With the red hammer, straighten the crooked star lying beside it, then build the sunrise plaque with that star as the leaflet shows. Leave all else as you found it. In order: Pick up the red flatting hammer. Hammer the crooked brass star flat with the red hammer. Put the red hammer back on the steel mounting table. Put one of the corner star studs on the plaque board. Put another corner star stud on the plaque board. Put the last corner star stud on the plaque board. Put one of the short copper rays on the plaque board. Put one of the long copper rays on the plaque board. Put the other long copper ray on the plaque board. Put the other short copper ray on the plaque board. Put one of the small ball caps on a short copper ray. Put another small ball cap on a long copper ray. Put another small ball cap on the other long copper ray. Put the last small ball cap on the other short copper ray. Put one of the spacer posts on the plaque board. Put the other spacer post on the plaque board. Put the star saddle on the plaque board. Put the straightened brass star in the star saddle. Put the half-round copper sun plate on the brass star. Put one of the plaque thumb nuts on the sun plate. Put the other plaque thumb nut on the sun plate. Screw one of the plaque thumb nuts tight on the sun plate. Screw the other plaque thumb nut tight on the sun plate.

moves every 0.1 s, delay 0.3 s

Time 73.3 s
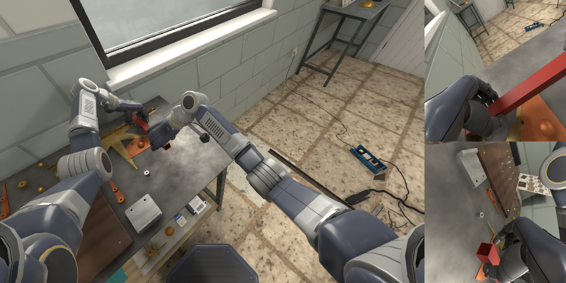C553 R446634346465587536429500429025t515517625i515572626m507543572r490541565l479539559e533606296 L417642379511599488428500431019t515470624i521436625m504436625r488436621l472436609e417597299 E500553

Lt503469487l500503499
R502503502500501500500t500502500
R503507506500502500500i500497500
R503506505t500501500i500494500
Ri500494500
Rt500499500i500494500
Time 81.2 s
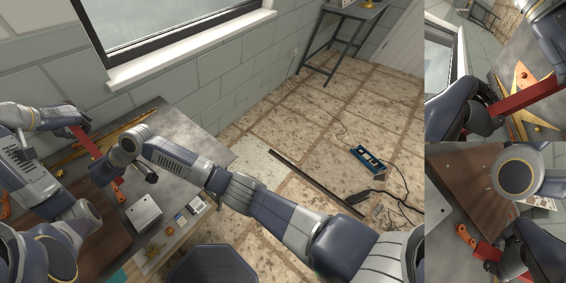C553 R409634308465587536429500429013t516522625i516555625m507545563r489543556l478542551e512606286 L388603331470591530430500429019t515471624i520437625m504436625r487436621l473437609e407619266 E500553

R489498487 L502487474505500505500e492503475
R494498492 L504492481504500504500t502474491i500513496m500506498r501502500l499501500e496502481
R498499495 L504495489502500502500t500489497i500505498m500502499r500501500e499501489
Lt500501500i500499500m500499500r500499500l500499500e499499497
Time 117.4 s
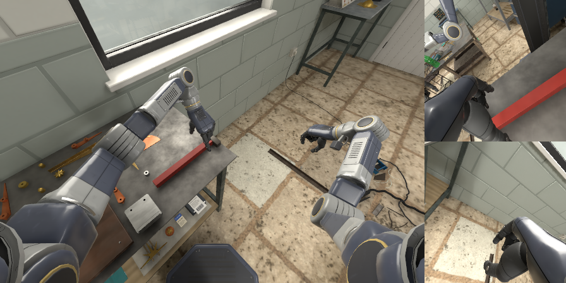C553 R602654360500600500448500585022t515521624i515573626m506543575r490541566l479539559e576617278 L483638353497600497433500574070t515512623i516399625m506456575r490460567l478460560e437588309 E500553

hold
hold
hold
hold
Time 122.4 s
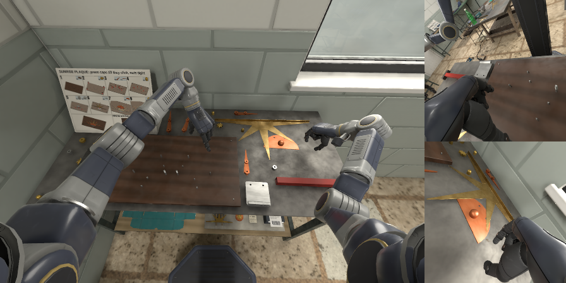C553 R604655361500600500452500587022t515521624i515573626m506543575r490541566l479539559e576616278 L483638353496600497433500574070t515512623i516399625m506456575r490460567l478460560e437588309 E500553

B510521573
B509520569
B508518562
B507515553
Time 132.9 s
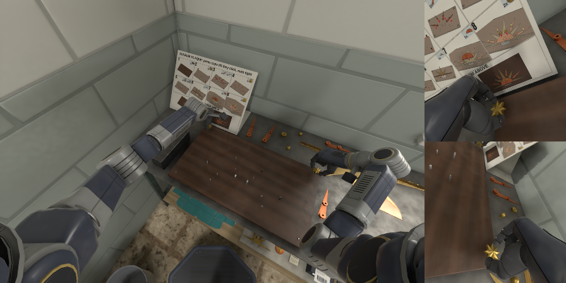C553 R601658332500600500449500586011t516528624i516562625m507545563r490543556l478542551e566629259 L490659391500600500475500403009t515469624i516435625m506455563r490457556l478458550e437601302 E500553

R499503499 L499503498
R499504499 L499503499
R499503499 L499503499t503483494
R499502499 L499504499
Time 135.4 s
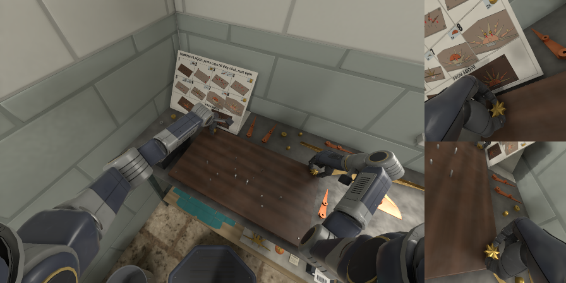C553 R601662332500600500449500586011t516528624i515562625m507545563r490543556l478542551e566629260 L496662388500600500475500403010t517471624i516436625m506455563r490457556l478458550e440602302 E500553

R500499499 L500499499
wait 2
L499499499
hold
R499499499
hold
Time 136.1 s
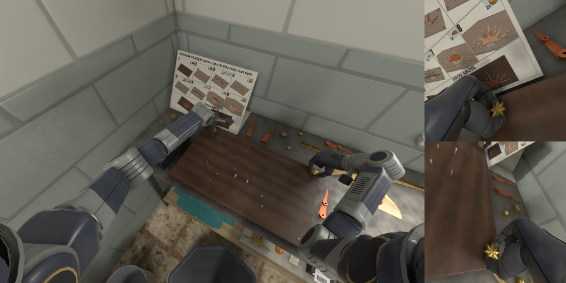C553 R601662332500600500449500586011t516528624i515562625m507545563r490543556l478542551e565629259 L496662388500600500475500403010t517471624i516436625m506455563r490457556l478458550e440602301 E500553

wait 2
R500500499t501510498i502490497 L499502498t501488497i501510497
R500501499t500502500i500498500 L498504497499500500500t500498500i500502500
Rt500499500i500501500 Lt500501500i500499500
R500500499t500497500i500502500 Lt500502500i500498500
R500493499t500496500i500503500 Lt500503500i500496500
R499483500t500494500i500507500m500500502r500499501l500499501 L498503498t500506500i500494500m500501502r500501501l500501501
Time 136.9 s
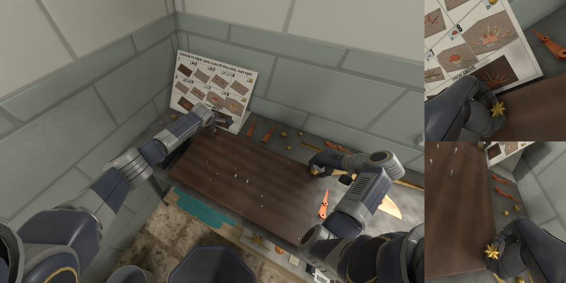C553 R601662332500600500449500586012t516527624i515564626m507545563r490543556l478542551e565629259 L496662388500600500475500403012t516472624i516435625m506455563r490457556l478458550e440602302 E500553

R499474500t500497500i500507499m500499506r500497503 L498497498t499507500i499492501m500501505r500501502l501503503
R499470499i500505499r500498506l501498505 L498490498t499507500i499491501m500502507r500502506l500501504
R499474499i500501500m499500506r500499504l501499504 L499480499t499503500i499495500m500501507r500501504l500501503
R499481499m499500506r500500503l501498504 L500475499t499500500i499500500m500500506r500501507l501500506
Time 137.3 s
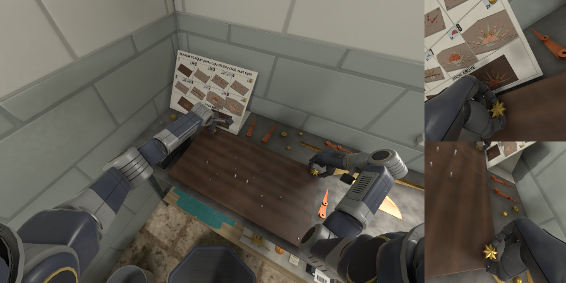C553 R601657332500600500449500586020t516522624i515569626m507545564r490542556l478541551e566628260 L496662388500600499475499403016t516475624i516433625m506455564r490458556l478459551e440602301 E500553

R499490499r500501504l500499504 L499478499500499500500i500502500l501501504
Rm500500502l500500504 L499485499l501500504
R499499499m500500501r500500503 L499492499m500500501
Lr500500501l500500501
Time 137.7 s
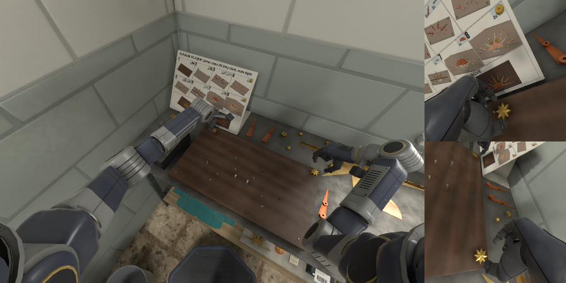C553 R601648332501600500449500586021t516522624i515572625m506544572r490540562l479539556e568627262 L496654388500600499475499403023t515479624i515426625m506457573r490459563l479461557e438601302 E500553

Rr500499501
hold
hold
hold
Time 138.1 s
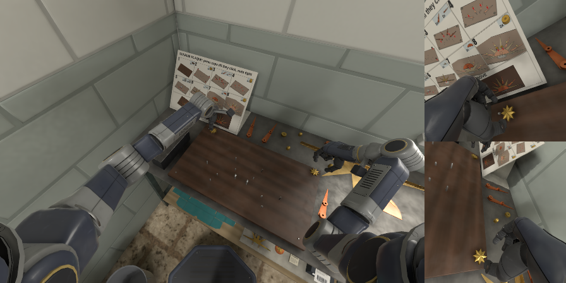C553 R601647332500600500449500586021t516522624i515572625m506543574r490540566l479539560e568627262 L496651388500600499476499403022t515479624i515427625m506457574r490460566l479461559e438600302 E500553

L500506499500501500500
L500513499501501500500
L500517498501501500500
L499518498
L499516499
L499512499
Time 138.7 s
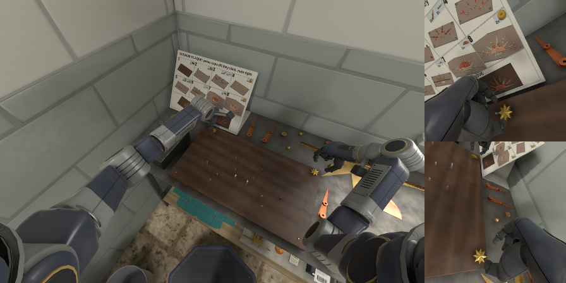C553 R601648332500600500449500586021t516522624i515572625m506543574r490540566l479539560e568627262 L496656388500600499475499403022t515479624i515427625m506457574r490460566l479461559e439602302 E500553

L499506499
hold
hold
Lt500497500i500504500
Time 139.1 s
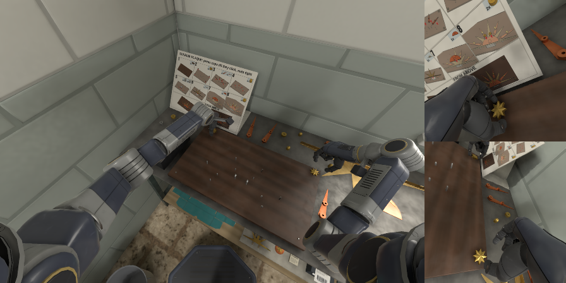C553 R601648332500600500449500586021t516522624i515572625m506543574r490540566l479539560e568627262 L496662388500600500475500403022t515479624i515427625m506457574r490460566l479461559e440603301 E500553

Lt500496500i500505500
Lt500496500i500505500
Lt500496500i500505500
Lt500497500i500505500
Lt500497500i500505500
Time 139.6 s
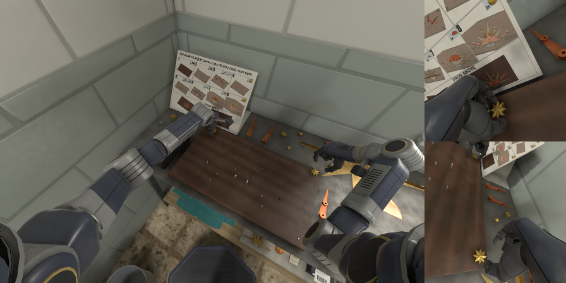C553 R601648332500600500449500586021t516522624i515572625m506543574r490540566l479539560e568627262 L496662388500600500475500403016t515476624i515432625m506457574r490460566l479461559e440603301 E500553

Lt500496500i500501500
Lt500496499i500506498r500500499
Lt500491498i501510497m500500497r500500497l500500498
Lt501488496i502515495l501500497
Lt501487496m500500497r500500497
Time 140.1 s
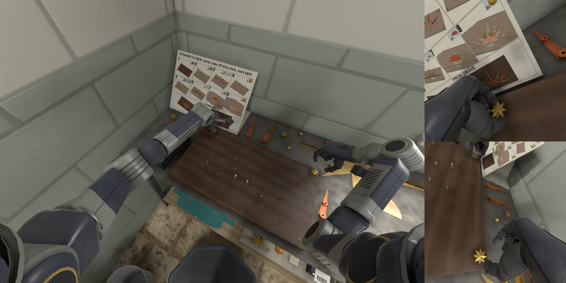C553 R601648332500600500449500586021t516522624i515572625m506543574r490540566l479539560e568627262 L496662388500600500475500403012t515473624i515434626m506457574r490460566l479461559e440603301 E500553

Lt501486496m500500497r500500497l501499497
Lt501489498i502510498m500500497r500500497
L499498499t500492499i501507499m500500497r500500497l500500498
L499491499i501508498m500500497r500500497l500500498
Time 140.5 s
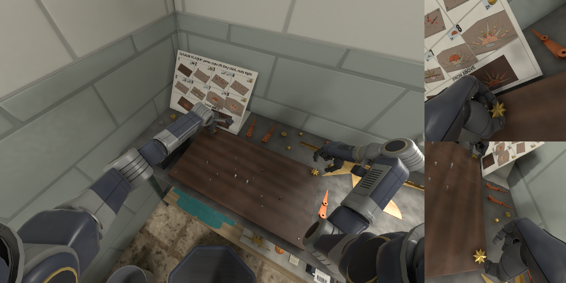C553 R601648332500600500449500586021t516522624i515572625m506543574r490540566l479539560e568627262 L496662388500600500475500403010t515472624i515437625m507456570r490460562l479461556e440603301 E500553

L498483500m500500497l500500498
L490481504t501492498m500500497r500499498l500499498
L482484509e491491506
L481489510m500499498r500499498l500499499
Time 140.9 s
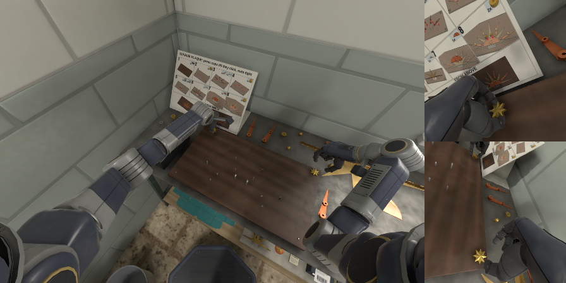C553 R601648332500600500449500586021t516522624i515572625m506543574r490540566l479539560e568627262 L496658388500600500475500403011t515473624i515437625m507456566r490460559l479460553e439602301 E500553

L485495508
L492499503
L497499500r499499499l500499499
hold
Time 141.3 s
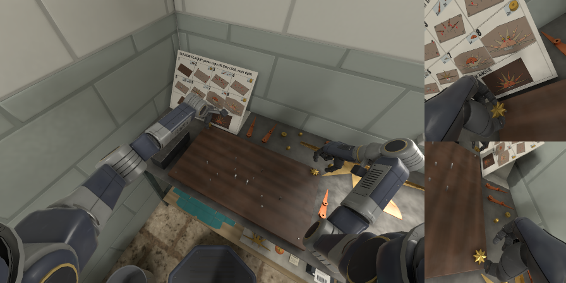C553 R601647332500600500449500586021t516522624i515572625m506543574r490540566l479539560e568627262 L489654392500600500475500403011t515473624i515437625m507455564r490459557l478459552e436600303 E500553

hold
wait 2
L504505501
L508511502
L507510501
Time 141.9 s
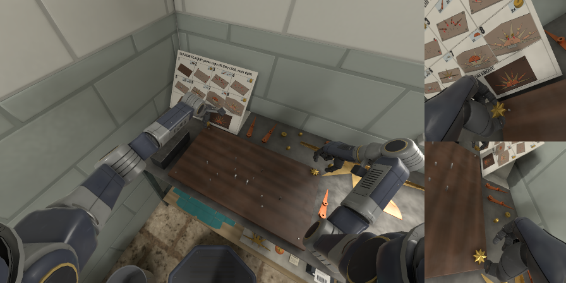C553 R601647332500600500449500586021t516522624i515572625m506543574r490540566l479539560e568627262 L488654392500600500475500403011t515473624i515437625m507455564r490458556l478458551e436600303 E500553

L502506499
L499504498
L498503498
L499502499
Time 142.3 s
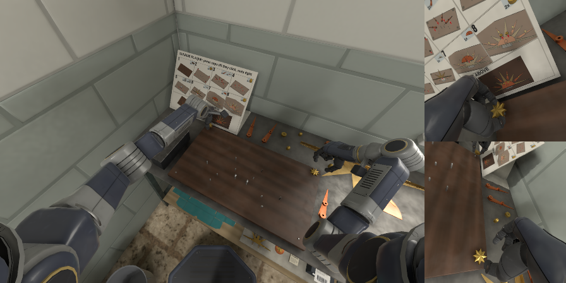C553 R601648332500600500449500586021t516522624i515572625m506543574r490540566l479539560e568627262 L491658393500600500475499403011t515473624i515437625m507455564r490458556l478458551e439599303 E500553

L500502499
L500503499
L499504499
L498503498
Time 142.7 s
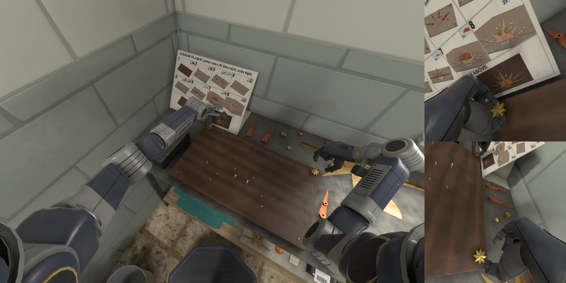C553 R601647332500600500449500586021t516522624i515572625m506543574r490540566l479539560e568627262 L491660393500600500475500403011t515473624i515437625m507455564r490458556l478458551e440600303 E500553

L498504498t501489497i501509497m500500499r500499500
L498506499t501488497i502511497
L498507498t501487496i502513496
L498507498t501485496i502514496
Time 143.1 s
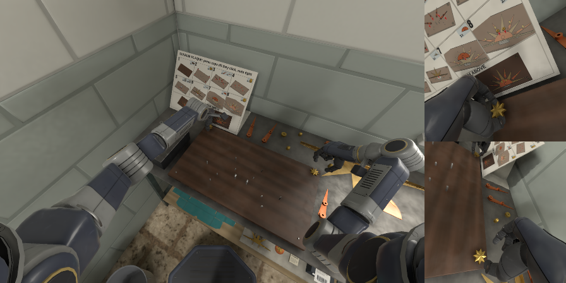C553 R601647332500600500449500586021t516522624i515572625m506543574r490540566l479539560e568627262 L491661394500600500475500403011t515472624i515437625m507455563r490458556l478458551e441600303 E500553

Lt502483495i503516495
Li503517494
Lt502483495
hold
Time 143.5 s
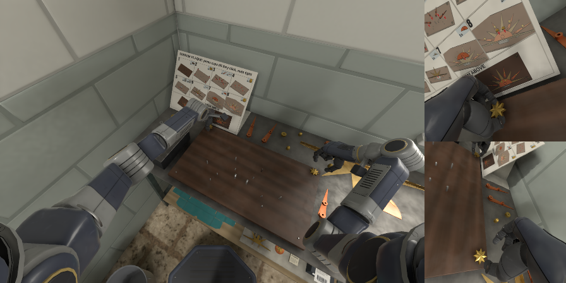C553 R601647332500600500449500586021t516522624i515572625m506543574r490540566l479539560e568627263 L491661394500600500475500403010t515472624i515437625m507455563r490457556l478458551e441600304 E500553

hold
L498498497
L500490496
L508488491t502485496i502513496
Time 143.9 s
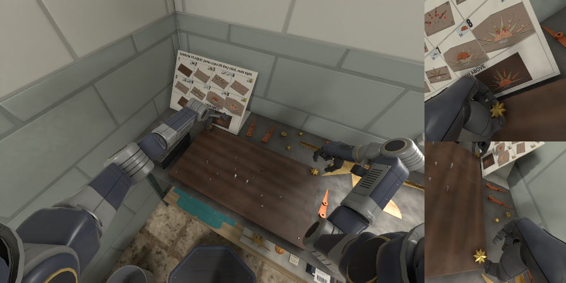C553 R601647332500600500449500586021t516522624i515572625m506543574r490540566l479539560e568627263 L491661394500600500475500403010t515472624i516438625m507455563r490457556l478458551e441600304 E500553

L514492484t501490498i501508498
L512502486t501492498i501506499
L505510493
L501513498
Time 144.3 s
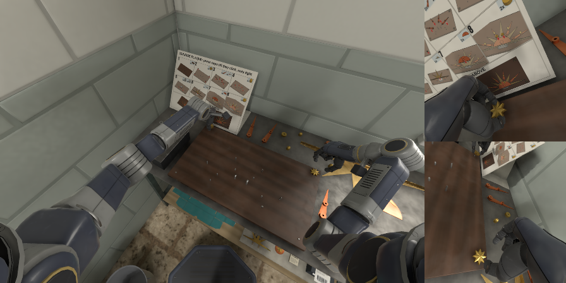C553 R601647332500600500449500586021t516522624i515572625m506543574r490540566l479539560e568627262 L494658390500600500475500403011t515472624i515437625m507455563r490457556l478458551e439601302 E500553

L499511499i501508498
hold
L498505498t501489498i501508498
L498505498t501488497i502511497
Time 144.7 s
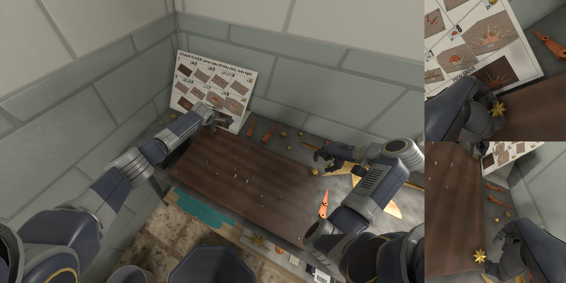C553 R601647332500600500449500586021t516522624i515572625m506543574r490540566l479539560e568627262 L496662389500600500475500403011t516472624i516437625m507455563r490457556l478458551e441602301 E500553

Lt501486496i502512496
L499500500500500500500t501484496i502514496
hold
hold
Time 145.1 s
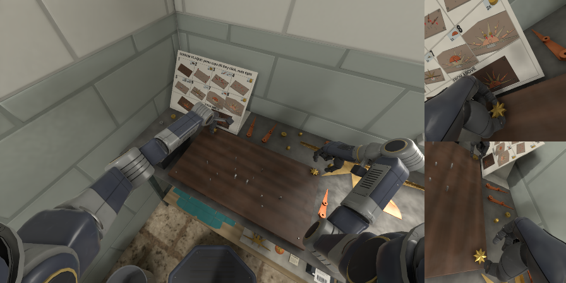C553 R601647332500600500449500586021t516522624i515572625m506543574r490540566l479539560e568627263 L496662390500600501475501403011t516472624i516437625m507455563r490457556l478458551e441602302 E500553

L499500498
hold
L499499499
hold
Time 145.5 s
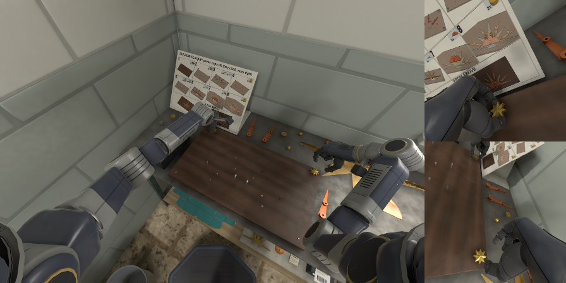C553 R601647332500600500449500586021t516522624i515572625m506543574r490540566l479539560e568627262 L496662389500600501475501403010t515472624i515437625m507455562r490457556l478458551e441602301 E500553

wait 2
L499502498499500500500t501488497i502511497
L498504497499500501500t500496499i500504499
L498505497t500501500i500499500
L498505497t500502500i500498500
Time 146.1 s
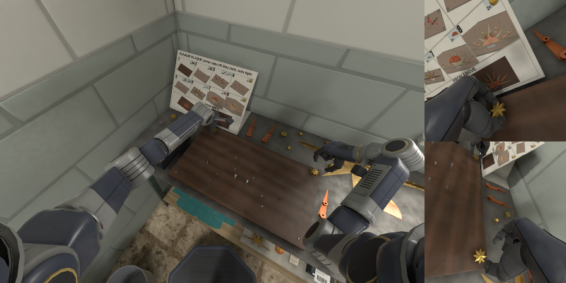C553 R601647332500600500449500586021t516522624i515572625m506543574r490540566l479539560e568627262 L496662389500600500475500403010t515472624i515437625m507455562r490457556l478458551e441602302 E500553

Lt500503500i500496500
L498504497t500504500i500495500
L498498498t500508500i500490500m500501505r500502503l501502502
L498490498t500508500i500489500m500502507r500502506l501503504
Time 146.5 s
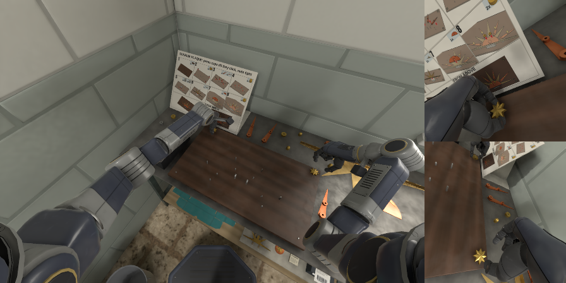C553 R601647332500600500449500586021t516522624i515572625m506543574r490540566l479539560e568627263 L496662390500600500475500403013t515474624i515436625m507455563r490457556l478458551e441602302 E500553

L499480499499500500500t500504500m499501509r500501504l500501504
L499475499t500499500i500499500r500500503l500501503
L499479499i500502500m500499504r500500502
L499485499l500500502
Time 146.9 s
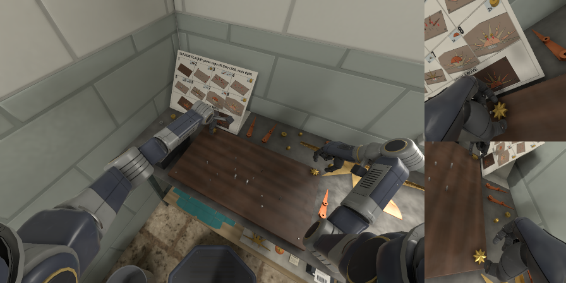C553 R601647332500600500449500586021t516522624i515572625m506543574r490540566l479539560e568627262 L496658389499600499475499403025t515481624i515425625m507457570r490459561l479460554e440602302 E500553

L500492499m500500502r500500502l501500502
Lr500500502
Lr500500502l500500502
Lr500500502l500500502
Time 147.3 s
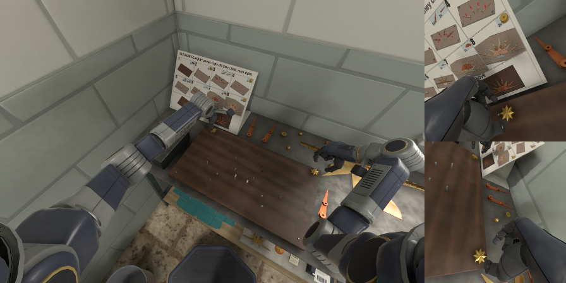C553 R601647332500600500449500586021t516522624i515572625m506543574r490540566l479539560e568627262 L496652389499600499475499403022t515479624i515427625m506456574r490459563l478461557e439600303 E500553

L499501498
L499510498501502499500r500501501
L498519498502503499500
L498523498
L499520498
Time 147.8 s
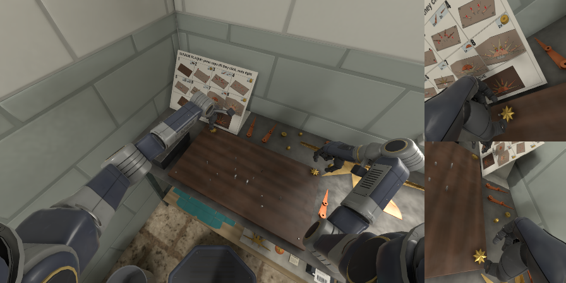C553 R601647332500600500449500586021t516522624i515572625m506543574r490540566l479539560e568627262 L496652389499600499474499403022t515479624i515427625m506457574r490459565l478461559e439601302 E500553

L499511498
L499503499
hold
L499499499t500497500i500503500
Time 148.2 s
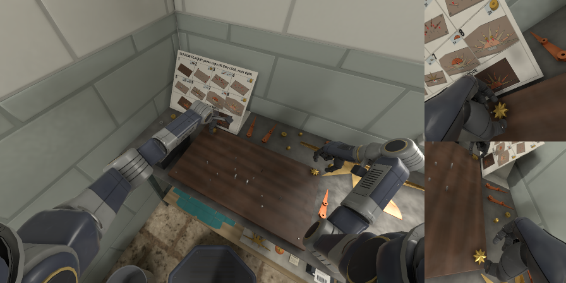C553 R601647332500600500449500586021t516522624i515572625m506543574r490540566l479539560e568627262 L496661388500600500472500404022t515479624i515427625m506457574r490460566l478461559e440603301 E500553

Lt500496500
Li499503500
Lt499496500i499503500
Li500503500
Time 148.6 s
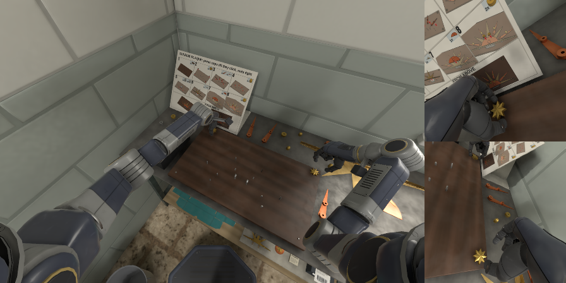C553 R601647332500600500449500586021t516522624i515572625m506543574r490540566l479539560e568627262 L496662389500600500472500404019t516477624i516429625m506457574r490460566l478461559e440603301 E500553

Lt500497500i500504500
Lt500496500i500504500
hold
Lt500501500i500504500
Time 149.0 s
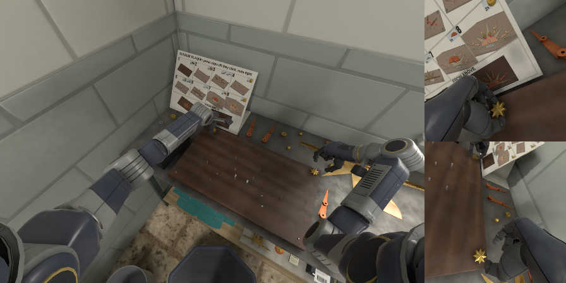C553 R601647332500600500449500586021t516522624i515572625m506543574r490540566l479539560e568627262 L496662389500600500472500404014t515473624i515432625m506457574r490460566l478461559e440603301 E500553

Lt500496499m500500499
Lt501492498i501508498m500500497r500500497l501500497
Li501506498
Lt501491498i501508498m500500497r500500497
Lm500500497r500500497l501500498
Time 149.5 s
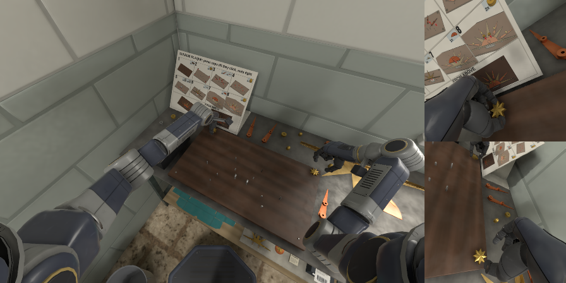C553 R601647332500600500449500586021t516522624i515572625m506543574r490540566l479539560e568627262 L496662389500600500472500404012t515472624i515434626m506457574r490460566l479461559e440603301 E500553

Lm500500497l501500498
L499497499m500500497r500500497l500500498
L499491499m500500497r500500497l500500498
L497484500
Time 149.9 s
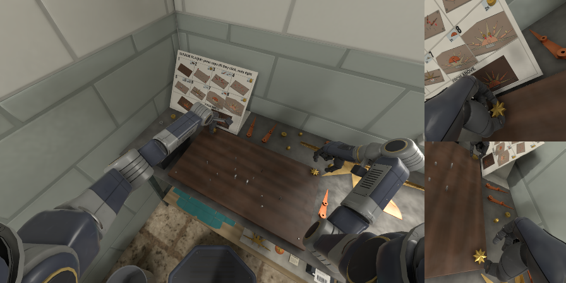C553 R601647332500600500449500586021t516522624i515572625m506543574r490540566l479539560e568627262 L496662389500600500472500404010t515471624i515435625m506457570r490460562l479461556e440603301 E500553

L490481504500499500500m500500497r500499498l500499498
L484483509500498500500
L483489510500498500500e495491506
L486496508500498500500m500499498r500499499l500499499e496492505
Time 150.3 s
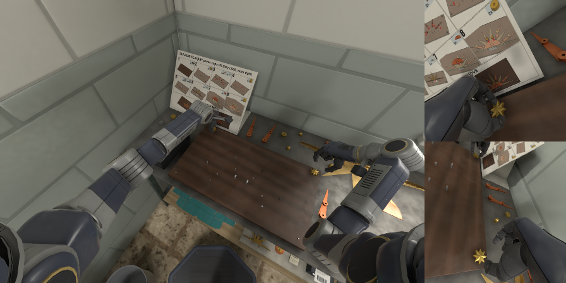C553 R601647332500600500449500586021t516522624i515572625m506543574r490540566l479539560e568627262 L495657389500600501472501404010t515471624i515435625m506457566r490460559l479461553e439602301 E500553

L492499503e499497502
hold
Lt500492498m500499500r499499499l500499499
hold
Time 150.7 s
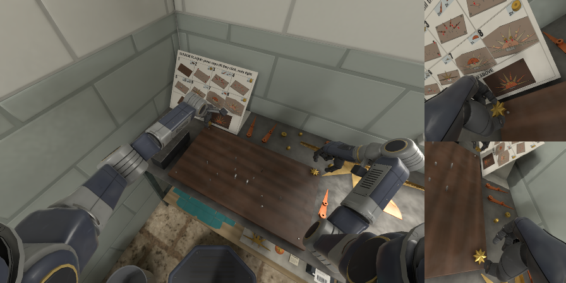C553 R601647332500600500449500586021t516522624i515572625m506543574r490540566l479539560e568627262 L489654393500600500475500403011t515471624i515435625m506456564r490459557l478459552e437600303 E500553

hold
hold
L502506497
L505512496
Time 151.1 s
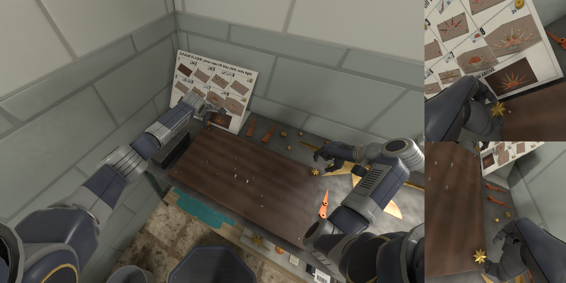C553 R601647332500600500449500586021t516522624i515572625m506543574r490540566l479539560e568627262 L489654393500600500475500403011t515471624i515435625m506455563r490458556l478458551e437600303 E500553

L504511496
L501507498
L499504499
L499502499
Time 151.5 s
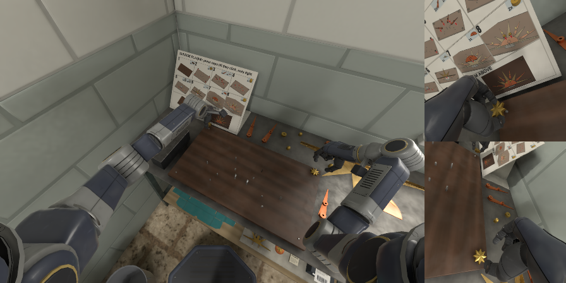C553 R601647332500600500449500586021t516522624i515572625m506543574r490540566l479539560e568627262 L490657392500600500475500403011t515471624i515435625m506455563r490458556l478458551e438601302 E500553

L499502499
L499503498
L499503498
L499503499
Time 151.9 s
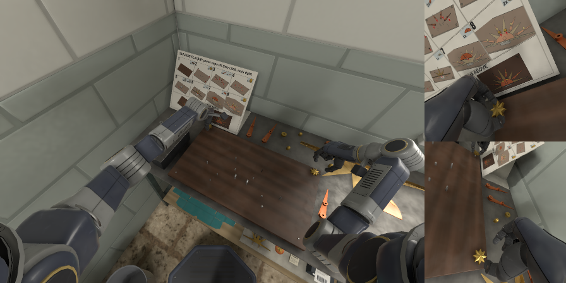C553 R601647332500600500449500586021t516522624i515572625m506543574r490540566l479539560e568627262 L490659392500600500475500403011t515471624i515435625m506455563r490458556l478458551e439601302 E500553

L499503499
L499503499
L499503499
L499504498t501491498i501509498r500499500
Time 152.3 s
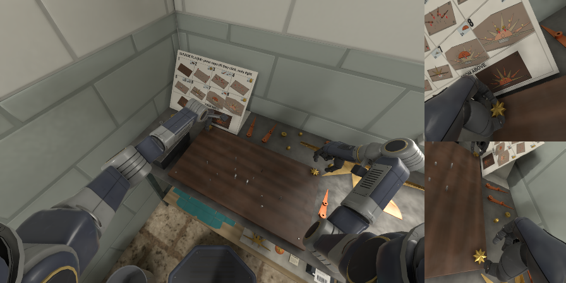C553 R601647332500600500449500586021t516522624i515572625m506543574r490540566l479539560e568627262 L490661392500600500475500403011t515471624i515435625m506455563r490458556l478458551e439601302 E500553

Lt501489497i501511497
Lt501487497i502513496
Lt502486496i503515495
L498503498t502484495i503516495
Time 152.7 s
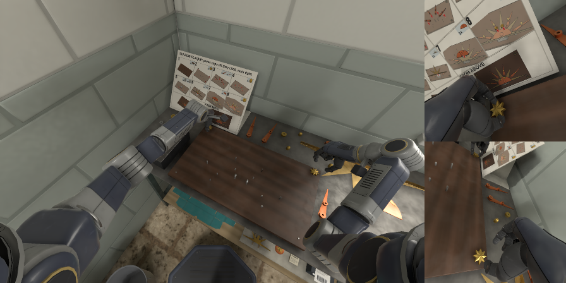C553 R601647332500600500449500586021t516522624i515572625m506543574r490540566l479539560e568627263 L491662393500600501475501403011t515471624i515435625m506455563r490458556l478458551e440602302 E500553

Lt502482495i503517495
hold
L499499499500500500500
Li502517494
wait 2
L499499499
hold
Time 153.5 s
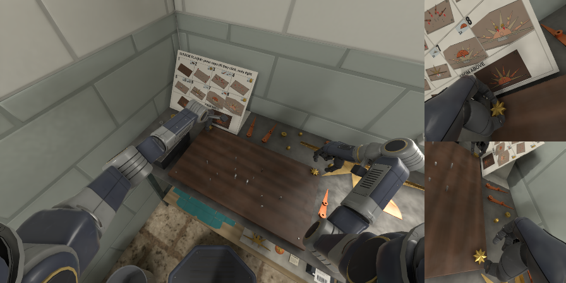C553 R601647332500600500449500586021t516522624i515572625m506543574r490540566l479539560e568627262 L490662393500600501475501403010t515470624i515436625m506455563r490457556l478458551e440602302 E500553

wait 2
Lt502483495i503516495
Lt501492498i501508498
Lt500501500i499500500
Lt500502500i500498500
Lt500502500i500497500
Lt500503500i500496500
Lt500507500i500494500m500501503r500501502l500501502
Lt500507500i500496500m500501506r500503504l500501503
Lt500504500m500500506r500502506l501502506
